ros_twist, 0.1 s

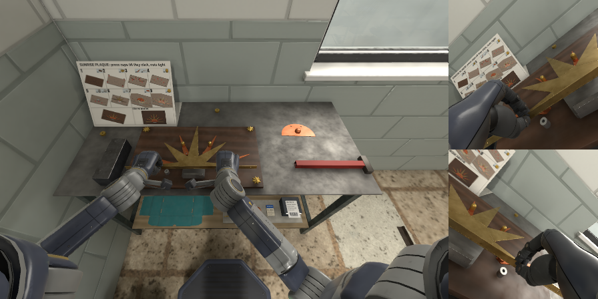R 474 7 92, 34 0 -94, 94 0 34, 0, tips 15 42 124, 24 52 125, 9 53 125, -10 43 56, -22 42 51. L 475 247 89, 34 0 -94, -94 0 -34, 0, tips 13 -40 123, 20 -51 125, 6 -51 125, -10 -43 56, -22 -42 51. Base. Head 0 53. Camera 107 2 683, 60 0 -80, 0 -100 0

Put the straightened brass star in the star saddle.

right_twist: {linear: {x: -0.001, y: 0.000, z: -0.029}, angular: {x: 0.04, y: -0.18, z: -0.02}}
right_gripper: {position: 0.000}
right_thumb: {thumb_x: 0.000, thumb_y: 0.000, thumb_z: 0.000}
right_index: {index_x: 0.000, index_y: 0.000, index_z: 0.000}
right_middle: {middle_x: 0.000, middle_y: 0.000, middle_z: 0.000}
right_ring: {ring_x: 0.000, ring_y: 0.000, ring_z: 0.000}
right_little: {little_x: 0.000, little_y: 0.000, little_z: 0.000}
left_twist: {linear: {x: 0.000, y: -0.005, z: -0.018}, angular: {x: 0.03, y: -0.18, z: -0.02}}
left_gripper: {position: 0.000}
left_thumb: {thumb_x: 0.000, thumb_y: 0.000, thumb_z: 0.000}
left_index: {index_x: 0.000, index_y: 0.000, index_z: 0.000}
left_middle: {middle_x: 0.000, middle_y: 0.000, middle_z: 0.000}
left_ring: {ring_x: 0.000, ring_y: 0.000, ring_z: 0.000}
left_little: {little_x: 0.000, little_y: 0.000, little_z: 0.000}
cmd_vel: {linear: {x: 0.000, y: 0.000}, angular: {z: 0.00}}
head: {pan: 0.00, tilt: 0.00}
